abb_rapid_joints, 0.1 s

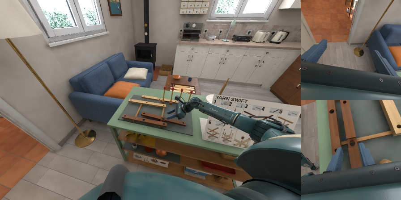R joints 38 53 -53 77 -76 48 -63, 536 -277 79, 35 60 -72, 86 -51 0, 40. L joints 57 127 -9 141 -93 86 73, 280 443 555, 64 59 -50, 68 -73 0, 110. Torso joints 435. Base. Head -16 40. Camera 111 -23 622, 74 -21 -64, -27 -96 0
T_ROB_R: MoveAbsJ [37.9,53.2,-53.4,76.5,-76.4,47.8,-62.7], vmax, fine, tool0;
T_ROB_R: g_MoveTo 39.9;
T_ROB_L: MoveAbsJ [57.1,127.3,-9.0,141.4,-93.2,86.2,73.0], vmax, fine, tool0;
T_ROB_L: g_MoveTo 110.0;
Set_torso [434.7];
Set_base [0.0,0.0,0.0];
Set_head [-15.6,40.0];

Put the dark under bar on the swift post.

T_ROB_R: MoveAbsJ [39.4,51.3,-55.9,73.6,-80.3,48.5,-60.9], vmax, fine, tool0;
T_ROB_L: MoveAbsJ [57.2,127.3,-9.0,141.4,-93.2,86.2,73.0], vmax, fine, tool0;
Set_base [0.0,-0.1,0.0];
Set_head [-15.5,40.0];
